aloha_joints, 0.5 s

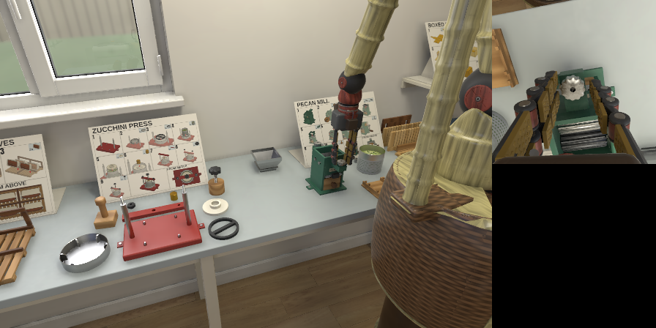R joints -14 7 45 109 0 18 -164, 425 99 165, 1 0 -100, 4 100 0, 38. Torso joints 415. Base. Camera -458 631 690, 86 -18 -48, -22 -98 -4
[-0.244, 0.121, 0.792, 1.903, 0.002, 0.316, -2.857, 0.29, 0.415, 0.000, 0.000, 0.000]

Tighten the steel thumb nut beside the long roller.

[-0.245, 0.122, 0.792, 1.902, -0.001, 0.317, -2.853, 0.12, 0.415, 0.000, 0.000, 0.000]
